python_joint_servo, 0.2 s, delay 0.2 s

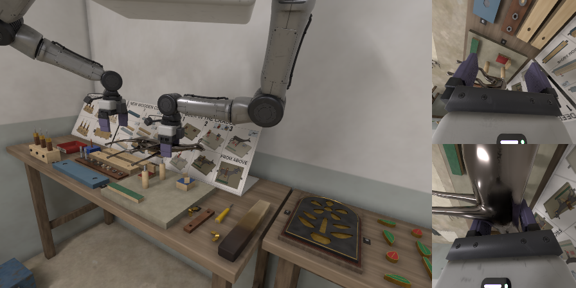R joints 19 4 -77 89 20 -88 -5, 258 90 175, 0 3 -100, 99 -16 -1, 52. L joints 30 63 -75 112 49 -65 -47, 329 334 235, 0 0 -100, 98 -21 0, 90. Torso joints 651. Base. Camera -512 -125 467, 95 6 -31, 8 -100 6
right.servo_j([0.330, 0.066, -1.337, 1.561, 0.345, -1.543, -0.085])
right.gripper.move(0.052)
left.servo_j([0.529, 1.102, -1.312, 1.961, 0.854, -1.139, -0.824])
left.gripper.move(0.090)
torso.move(0.651)
base.move(0.000, 0.000, 0.000)

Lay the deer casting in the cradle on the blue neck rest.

right.servo_j([0.315, 0.050, -1.345, 1.451, 0.329, -1.428, -0.107])
right.gripper.move(0.042)
left.servo_j([0.530, 1.102, -1.312, 1.960, 0.855, -1.138, -0.825])
